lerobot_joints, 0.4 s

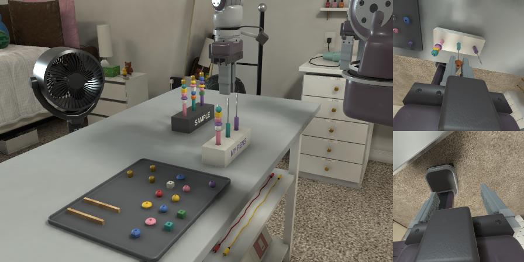R joints 18 2 31 122 0 25 -18, 313 -270 997, 0 0 -100, 0 -100 0, 94. L joints -11 36 11 97 0 36 29, 472 110 964, -1 0 -100, 31 -95 0, 16. Torso joints 755. Base. Camera -163 826 1206, 68 -65 -35, -69 -72 -1
{"right_j1.pos": 17.9, "right_j2.pos": 1.6, "right_j3.pos": 31.0, "right_j4.pos": 122.4, "right_j5.pos": 0.1, "right_j6.pos": 25.0, "right_j7.pos": -18.0, "right_grip.pos": 100, "left_j1.pos": -10.8, "left_j2.pos": 36.4, "left_j3.pos": 10.7, "left_j4.pos": 97.4, "left_j5.pos": 0.1, "left_j6.pos": 35.8, "left_j7.pos": 28.8, "left_grip.pos": 17, "t1.pos": 754.7, "forward.pos": 0.0, "left.pos": 0.0, "turn_left.pos": 0.0}

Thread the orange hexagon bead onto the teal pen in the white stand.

{"right_j1.pos": 17.9, "right_j2.pos": 1.6, "right_j3.pos": 31.0, "right_j4.pos": 122.4, "right_j5.pos": 0.1, "right_j6.pos": 25.0, "right_j7.pos": -18.0, "right_grip.pos": 100, "left_j1.pos": -11.0, "left_j2.pos": 37.2, "left_j3.pos": 11.3, "left_j4.pos": 97.5, "left_j5.pos": 0.1, "left_j6.pos": 34.3, "left_j7.pos": 29.0, "left_grip.pos": 14, "t1.pos": 754.8, "forward.pos": 0.0, "left.pos": -0.2, "turn_left.pos": 0.0}
